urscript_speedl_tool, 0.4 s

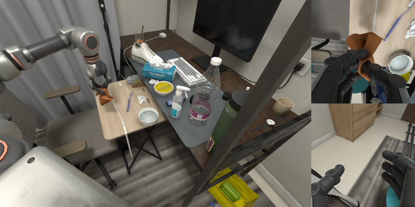R 285 640 -376, -57 41 -71, -81 -14 56, 70, tips 0 -45 145, 23 43 146, 0 43 146, -23 43 146. L -259 445 550, 0 100 1, 90 0 44, 2, tips 0 7 143, 23 -2 145, 0 -12 147, -23 -2 145. Base. Head 28 45. Camera 1312, 0 71 71, 100 0 0

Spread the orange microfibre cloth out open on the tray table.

speedl(in_tool([0.000, 0.000, 0.000, 0.00, 0.00, 0.00]), a=5) # right
rq_move(114) # right
set_thumb([0.000, 0.000, 0.000]) # right
set_index([0.000, 0.000, 0.000]) # right
set_middle([0.000, 0.000, 0.000]) # right
set_ring([0.000, 0.000, 0.000]) # right
speedl(in_tool([-0.049, -0.082, 0.160, 0.01, 0.00, 0.08]), a=5) # left
rq_move(255) # left
set_thumb([0.000, 0.000, 0.000]) # left
set_index([0.000, 0.000, 0.000]) # left
set_middle([0.000, 0.000, 0.000]) # left
set_ring([0.000, 0.000, 0.000]) # left
set_base([0.000, 0.000, 0.000])
set_head([0.00, 0.00])
